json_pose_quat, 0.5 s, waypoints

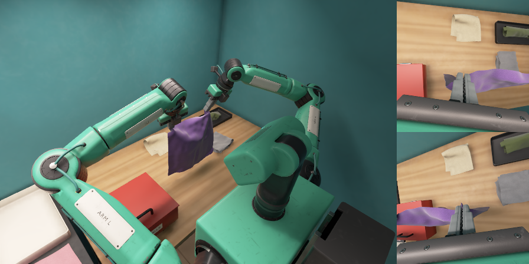R 528 -272 306, 36 27 -89, 3 -96 -28, 2. L 530 -70 308, 37 -22 -90, -21 -97 15, 2. Base. Camera -63 374 841, 56 -56 -61, -69 -72 3
{"right": {"position": [0.528, -0.272, 0.306], "rotation": [0.142, -0.972, 0.013, -0.185], "gripper": 0.002}, "left": {"position": [0.530, -0.070, 0.308], "rotation": [0.096, 0.971, -0.086, 0.199], "gripper": 0.002}, "base": [0.000, 0.000, 0.000]}

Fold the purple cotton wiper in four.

{"right": {"position": [0.582, -0.268, 0.306], "rotation": [0.142, -0.971, 0.011, -0.193], "gripper": 0.003}, "left": {"position": [0.582, -0.067, 0.308], "rotation": [0.095, 0.970, -0.087, 0.205], "gripper": 0.003}}
